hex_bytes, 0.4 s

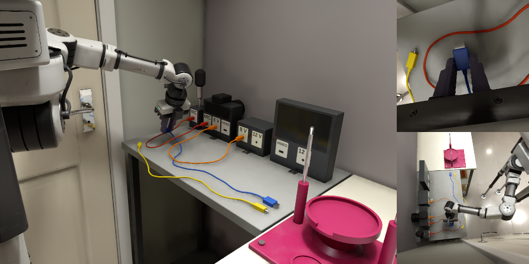R -106 387 1064, -25 91 33, 79 0 61, 20. Base. Camera 443, 1 35 94, 100 -2 0

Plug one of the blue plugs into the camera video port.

71698C6C05D97F8CC9FFF800800800
